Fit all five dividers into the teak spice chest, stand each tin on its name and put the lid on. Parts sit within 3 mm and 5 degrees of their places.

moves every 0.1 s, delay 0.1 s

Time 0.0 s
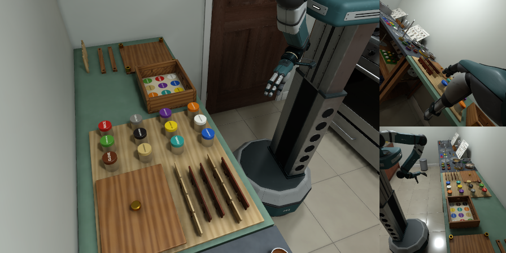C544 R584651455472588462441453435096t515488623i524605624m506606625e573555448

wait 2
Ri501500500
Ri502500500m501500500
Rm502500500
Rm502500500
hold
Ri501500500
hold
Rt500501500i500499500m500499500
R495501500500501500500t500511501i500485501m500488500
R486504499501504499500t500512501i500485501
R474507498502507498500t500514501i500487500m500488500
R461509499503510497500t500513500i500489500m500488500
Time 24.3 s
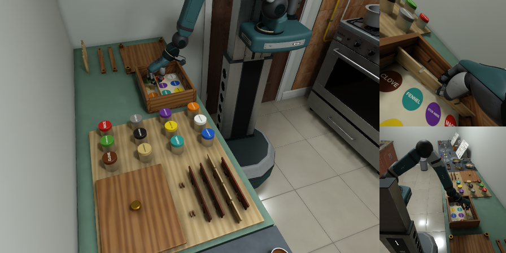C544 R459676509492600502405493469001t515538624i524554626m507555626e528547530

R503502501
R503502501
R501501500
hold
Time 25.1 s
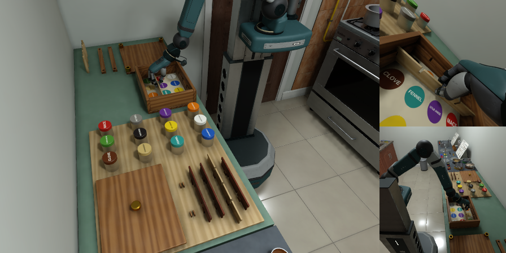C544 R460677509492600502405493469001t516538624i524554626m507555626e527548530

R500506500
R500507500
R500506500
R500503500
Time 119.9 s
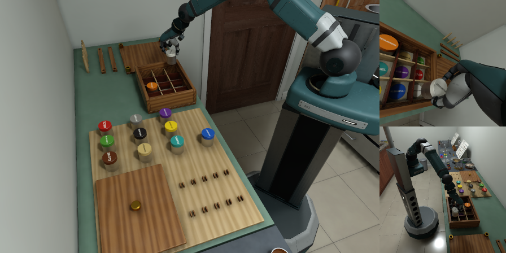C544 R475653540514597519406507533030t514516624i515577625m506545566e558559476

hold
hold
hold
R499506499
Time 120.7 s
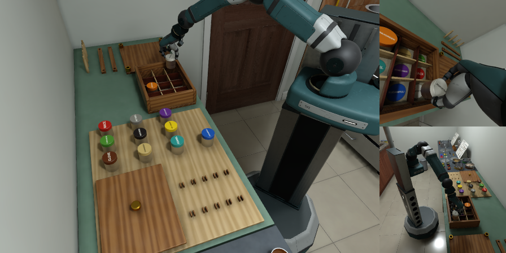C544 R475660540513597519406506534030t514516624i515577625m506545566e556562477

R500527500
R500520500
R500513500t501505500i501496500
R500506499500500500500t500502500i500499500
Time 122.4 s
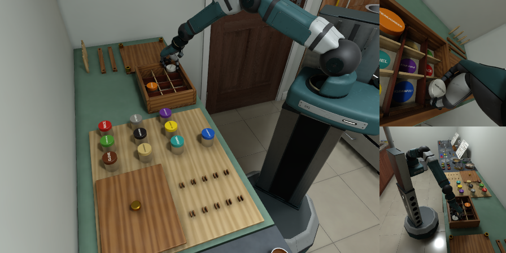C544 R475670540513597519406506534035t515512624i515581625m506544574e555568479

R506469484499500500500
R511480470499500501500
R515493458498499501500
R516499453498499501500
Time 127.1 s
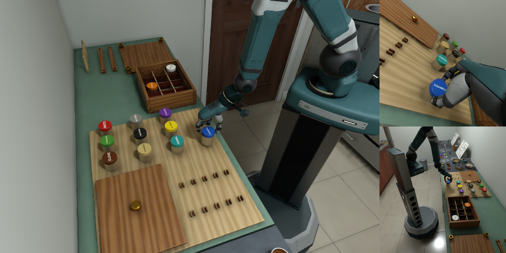C544 R518669421500600500400500495030t515515625i515577625m506544569e566531427

R497457511500503500500m500500498
R492463522500506500500
R487478535500510499500
R483493546500512499500
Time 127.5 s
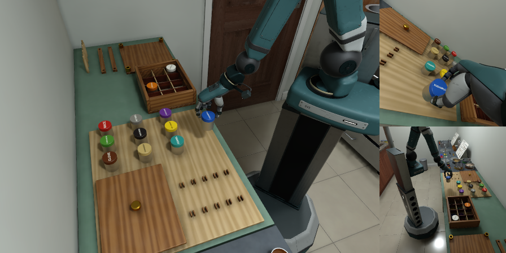C544 R515650427500600500400500502030t515515625i515577625m506544567e585520431

R482500551500513500500
R483501552500512500500
R484500553501512500500
R483500553501511501500
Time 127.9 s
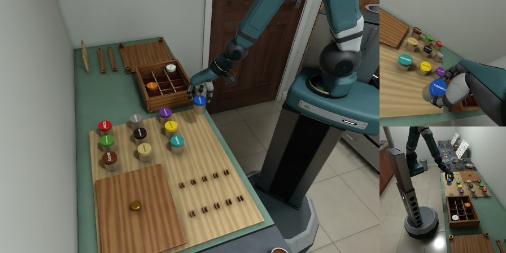C544 R508650448501600499402501521030t515515625i515577625m506544567e581522438

R483500553501510500500
R483501553501510500500
R484501553501510500500
R484500553501509500500
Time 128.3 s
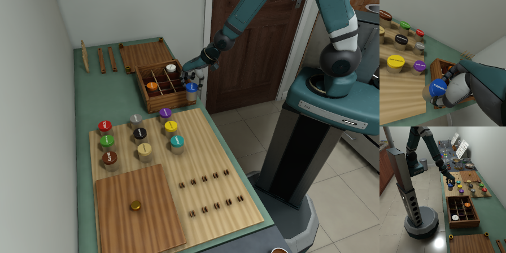C544 R501650468501600499406501534030t515515625i515577625m506544567e577525444

R483500552501508501500
R483501552501508501500
R484501552501508500500
R484500552500507500500
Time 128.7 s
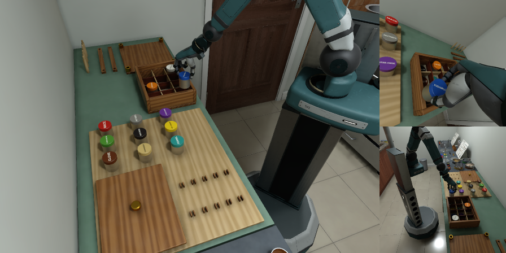C544 R492650492500600499412501547030t515515625i515577625m506544567e570532456

R484500551501506500500
R484500550501506501500
R484500549501506501500
R486502544501505501500
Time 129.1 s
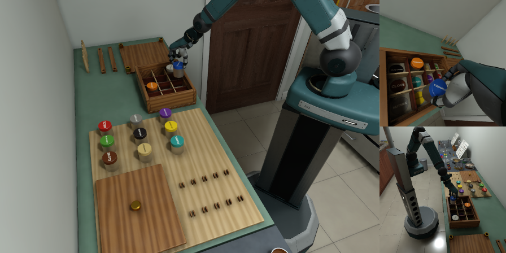C544 R484650514501600499417501556030t515515625i515577625m506544567e565541465

R491507530
R496511516501502500500
R499508506
R500503501
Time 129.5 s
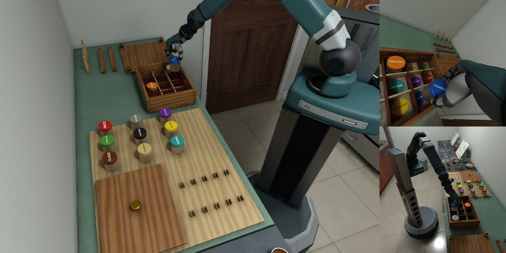C544 R481653525501600499419501559030t515515625i515577625m506544567e563547470

hold
hold
R500506500500500500500
R500515500
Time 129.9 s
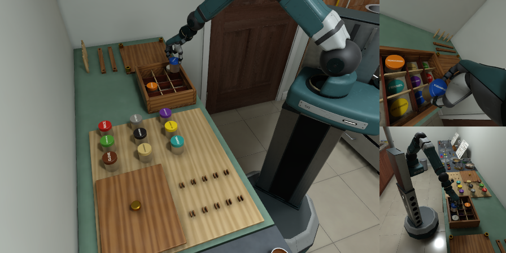C544 R481654525500600500419500559030t515515625i515577625m506544567e562548470

R500524500
R500530500
R500530500
R500527500
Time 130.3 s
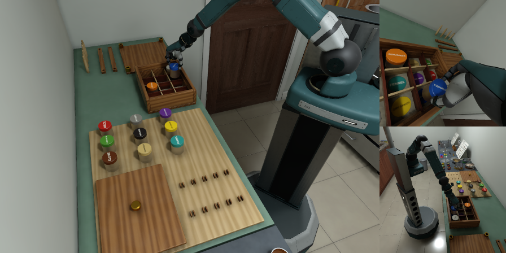C544 R481665525500600500419501559030t515515625i515577625m506544567e558555473

R501520500
R501513500t500504499i500496500
R500506500t500501500i500499500
Rt500499500i500501500
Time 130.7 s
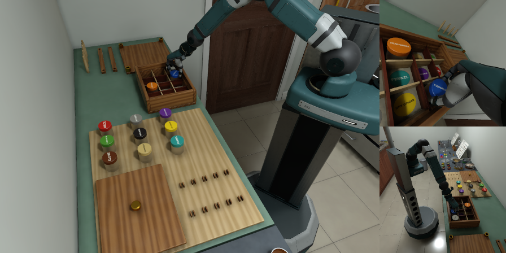C544 R481673526500600500419500559030t515515625i515578625m506544567e557559474

Rt500497500i500503500
hold
Ri500501500
Rm500500502
Rm500500505
Rm500500506
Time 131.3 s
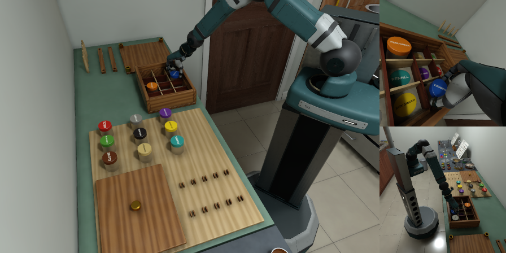C544 R481673526500600500419500559034t515512624i515580625m506543569e557559474

Ri500501500
Rm500500503
R500498500
R500491500
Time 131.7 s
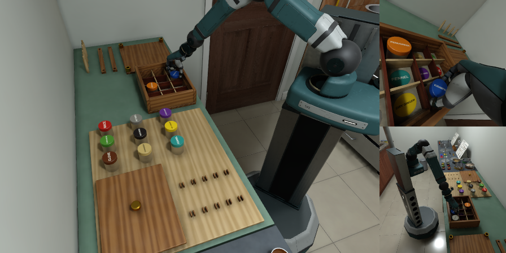C544 R481673526500600500419500559035t515512624i515581625m506543574e557558474

R500483498t500496500i500504500
R500475489500498500500
R498473478500497500500
R497483464500495500500
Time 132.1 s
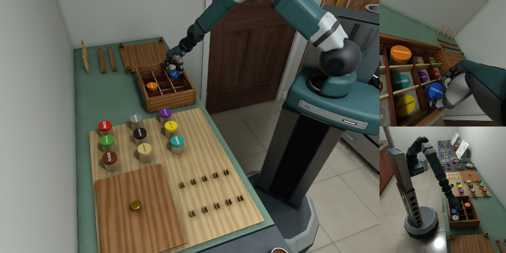C544 R480663521500600500418500557040t515509624i515584625m506543574e559551470

R495494453500493500500i500501500
R494499448500491500500
R494500448500491499500
R495500447499491499500
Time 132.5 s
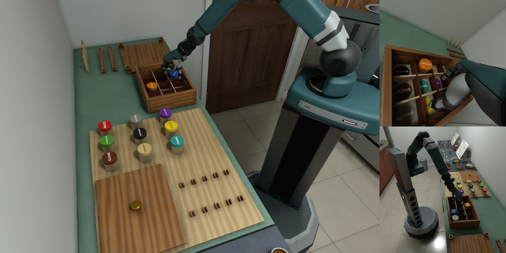C544 R478662500500600500411500547041t515508624i515585625m506543574e559545461

R494500447499491500500
R494501447500491500500
R494500447500491500500
R494500446500490500500
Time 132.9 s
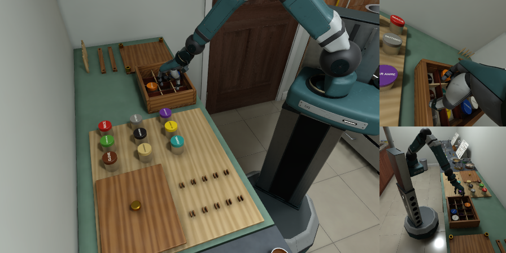C544 R476662477500600500406500534041t515508624i515585625m506543574e558541451

R494500447500490500500
R495501449499491500500
R495502454499492500500
R496507469499494500500
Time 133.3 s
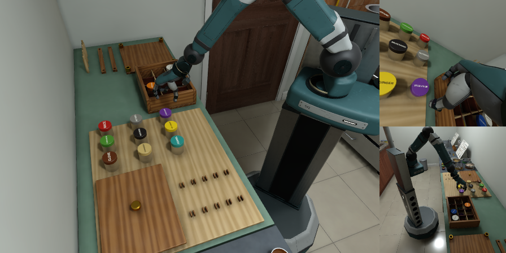C544 R474662456500600500402500520041t515508624i515585625m506543574e557540443

R498512484
R499509493
hold
hold
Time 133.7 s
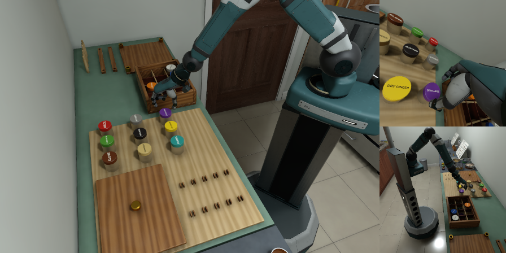C544 R474666452500600500402500518041t515508624i515585625m506543574e555542441

hold
R500508499500499500500
R501516499t500504500i500496500
R501518500i500495500m500500499
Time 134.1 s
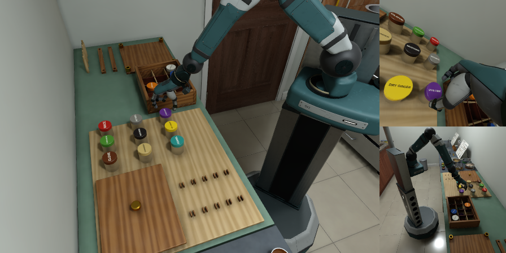C544 R474669451500600500401500517040t515509624i515584625m506543574e553544441

R501516500500500500500i500497500m500500501
R500510500t500503500i500497500m500500499
Rt500501500i500500501m500500501
Ri500501500
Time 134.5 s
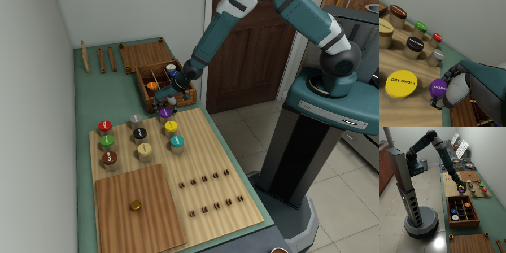C544 R474674451500600500401500517034t515513624i515581626m506543574e550547442

Rt500504500i500495500
Ri500495500
Rt500504500i500495500
Rt500501500i500498500
Rt500505499i500495499m500500498
Rm500500497
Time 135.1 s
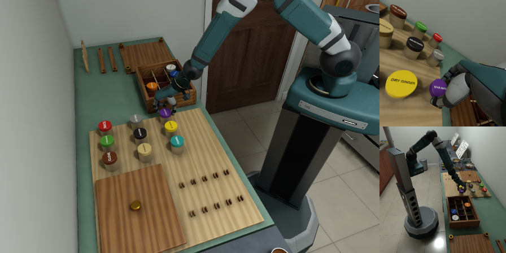C544 R474673451500600500401500517031t515515625i515578626m506543575e551547442

R500499500t500506499i500494499m500500497
R500492500m500500497
R500482500m500500497
R501470500m500500497
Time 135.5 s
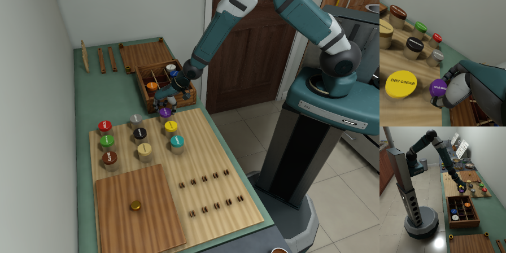C544 R474671451500600500401500517030t515515624i515577625m506544571e552545441

R500460501
R499456507500501500500m500500497
R498461516500503500500
R496476530500506500500
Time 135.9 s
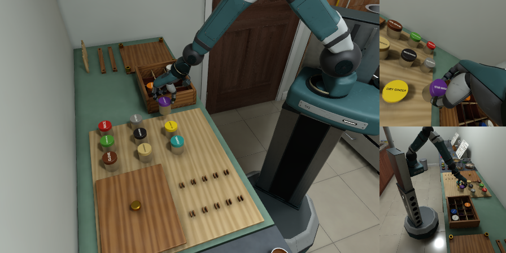C544 R474654453499600500402499519030t515515624i515577625m506544567e562535441

R494490543500508500500
R493498549500508499500
R494500550500508500500
R495500550500508500500
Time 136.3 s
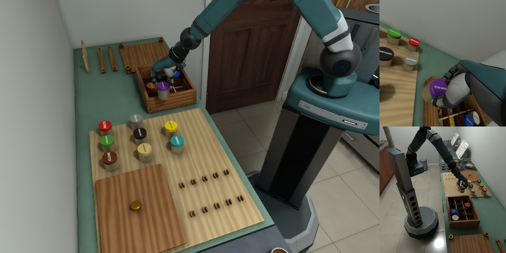C544 R471650472500600500405500530030t515515624i515577625m506544566e561538449

R494499550500508500500
R494500550500508500500
R495500551501507501500
R495499551501507501500
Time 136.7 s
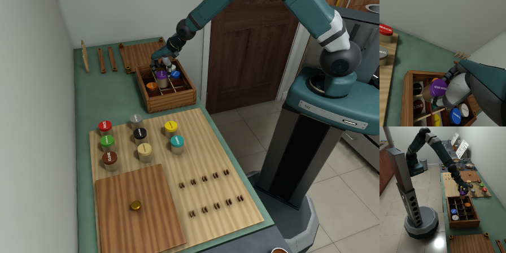C544 R468650493500600500409501541030t515515624i515577625m506544566e559543458

R495499549500507500500
R495500547500506500500
R496502542501505501500
R498507528501504501500
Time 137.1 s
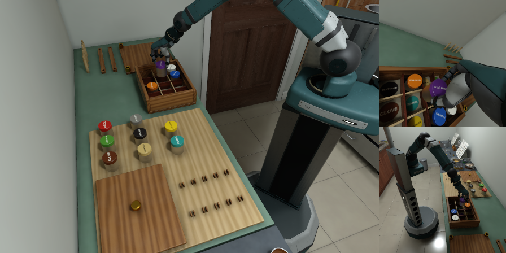C544 R466650512501600500413501549030t515515624i515577625m506544566e557549464

R499510514
R500507506
hold
hold
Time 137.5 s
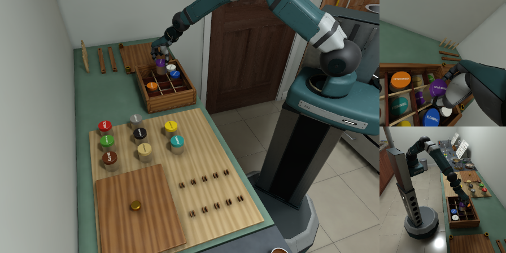C544 R465653520500600500415500552030t515515624i515577625m506544566e555555468

hold
R500507499
R500515499
R500524499
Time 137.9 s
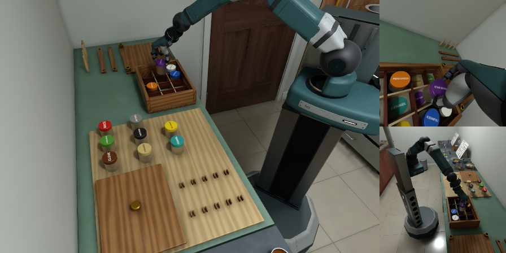C544 R465655520500600500415500552030t515515624i515577625m506544566e555556469

R500530500
R500531500
R500527500
R500520499
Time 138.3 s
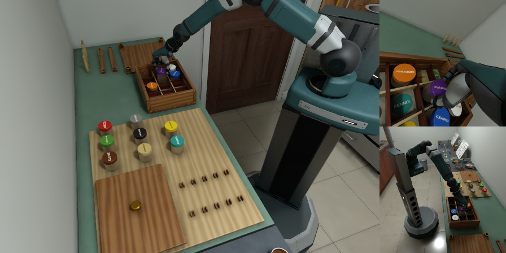C544 R465668520500600500415500552030t515515624i515577625m506544566e551564471

R500513500500500500500t499504500i501496500
R501507500t500501500i501498500
Rt500499500i500501500
Rt500497500i499503500
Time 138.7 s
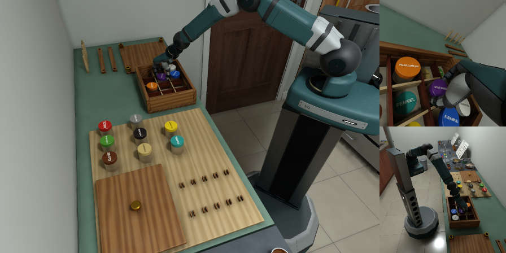C544 R465673520500600500415500552030t515515624i515577625m506544566e550566471

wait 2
Rt501500500i500501500m500500502
Ri501501500m500500505
Rm500500506
Rm500500505
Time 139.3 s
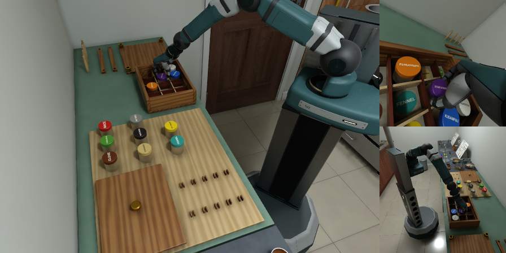C544 R465673520500600500415500552034t515513624i514580625m506543568e550566471

Rm500500503
R500498500m500500502
R500490500
R500481498t500495500i500505500
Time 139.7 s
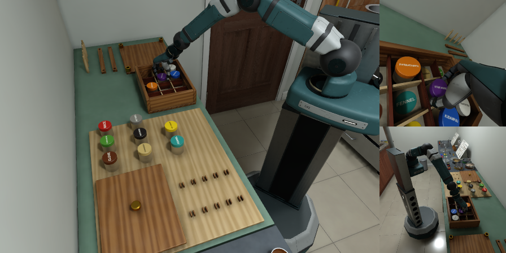C544 R465672520500600500415500552034t515513624i515581625m506543574e551565471

R502475488500499500500
R505474475500497500500
R507483462500495500500i500501500
R508494451500493499500
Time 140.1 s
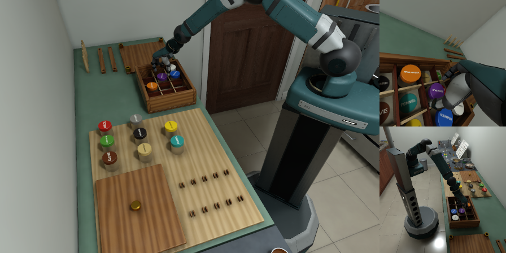C544 R466662512499600501413499550041t515508624i515585625m506543574e554554465

R509499447500493499500
R509500447499493500500
R509500446499492500500
R509500445500491499500
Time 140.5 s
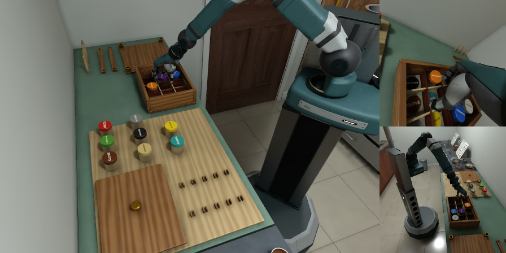C544 R471662490499600500408499540041t515508624i515585625m506543574e556545455

R508501445500491499500
R508501446499492500500
R508500446499491500500
R509500445500490499500
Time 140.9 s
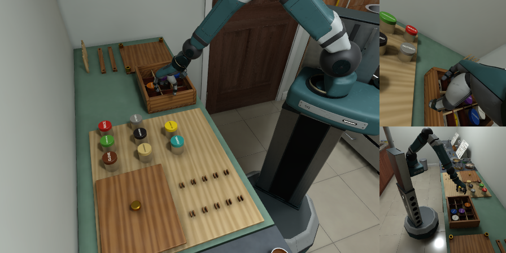C544 R475662466499600500404499527041t515508624i515585625m506543574e557540446

R509500445500490499500
R509500445499490500500
R508500447499490500500
R508502451499491499500
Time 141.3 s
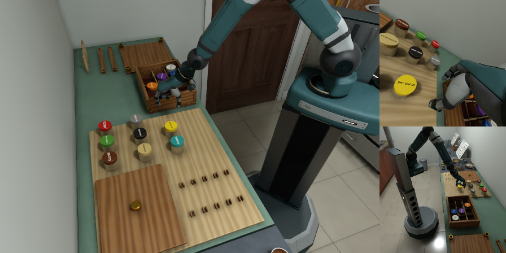C544 R479662443500600501401500512041t515508624i515585625m506543574e559537436

R505508466499494500500
R502512482500497500500
R501509492
hold
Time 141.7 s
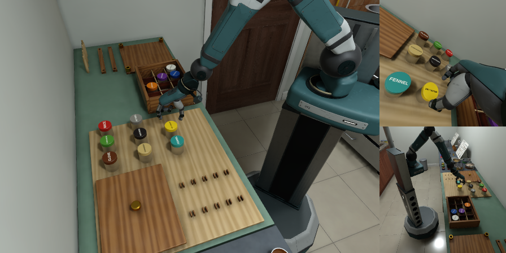C544 R481665432500600500400500504041t515508624i515585625m506543574e558538432

R500500498500500500500
R500500499
R500502500
R500508500
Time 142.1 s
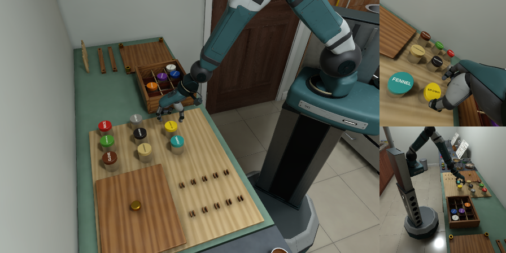C544 R481666431500600500400500503041t515508624i515585625m506543574e557539432

R500515500t500504500i500496500
R500518500t500505500m500500499
R500516500t500504500m500501500
R500509500t500504500i500497500m500500499
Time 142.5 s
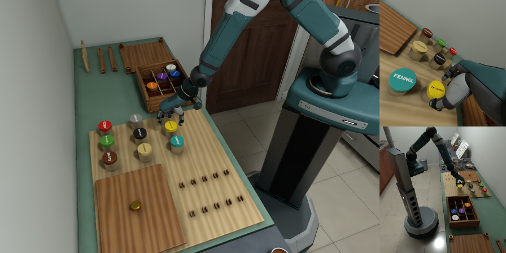C544 R481672431500600500400500503036t515511624i515582625m506543574e553543432

R500503500t500499500i500499500m500500501
Rt499500500
Rt500504500i500495500
hold
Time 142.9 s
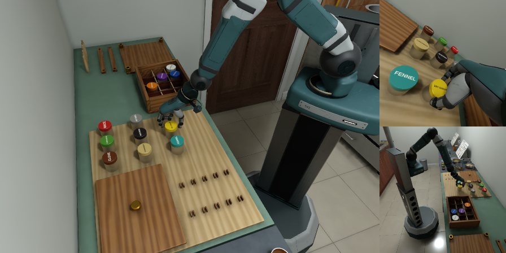C544 R481674431500600500400500504034t515513624i515580625m506544574e552544432

Rt500505500i500495500
Rt500501500i500498500
Rt500505499i500495499m500500497
hold
R500498500i500494499m500500497
R500490500t500506500i501494500m500500497
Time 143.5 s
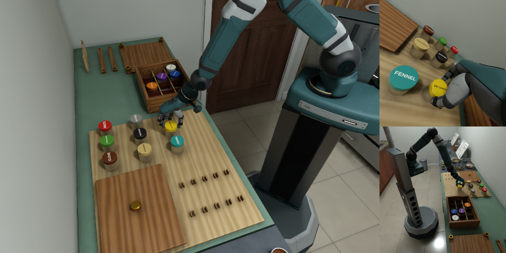C544 R481674431500600500400500504030t515515624i515577625m506544572e552544432

R500480500m500500497
R500466500m500500497
R500456502
R501457512500503500500m500500498
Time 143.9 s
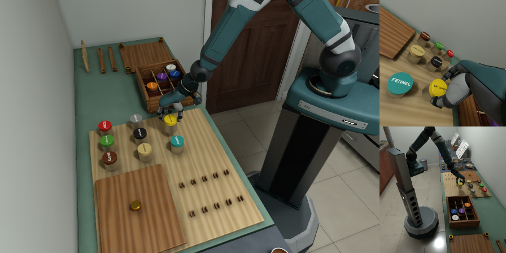C544 R481660431500600500400500504030t515515624i515577626m506544568e561535432

R502464526500506500500
R503480540500508500500
R503494550500510500500
R503499554500511500500
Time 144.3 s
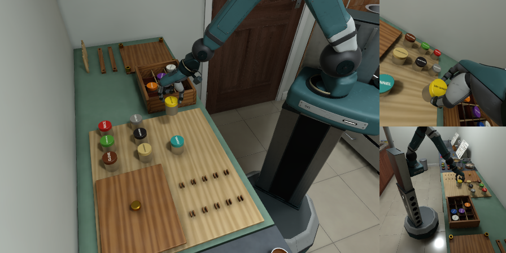C544 R482650447500600500401500516030t515515624i515577626m506544567e567530438

R503500555500511500500
R504500556500511500500
R504500556500511500500
R505500556501510500500
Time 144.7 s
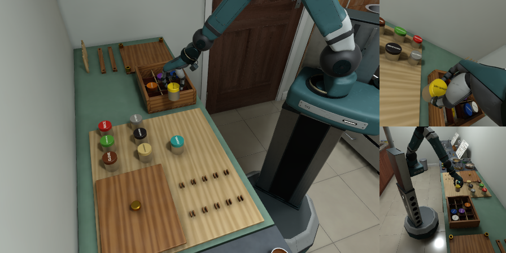C544 R483650471500600499405500532030t515515624i515577626m506544567e567532447

R505500556501510500500
R505499556500510500500
R505500556500510500500
R504500554501509500500
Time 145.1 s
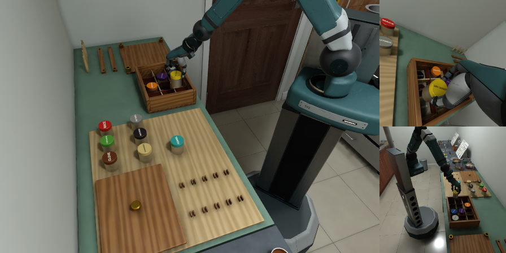C544 R485650494500600499412500547030t515515624i515577626m506544567e567535456

R504501548501507500500
R503506533501505500500
R503511518500503500500
R502508508
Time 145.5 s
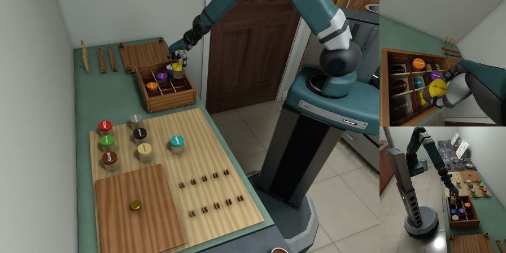C544 R486653509500600500416500554030t515515624i515577626m506544567e566539463

hold
R501500500
hold
R500501500
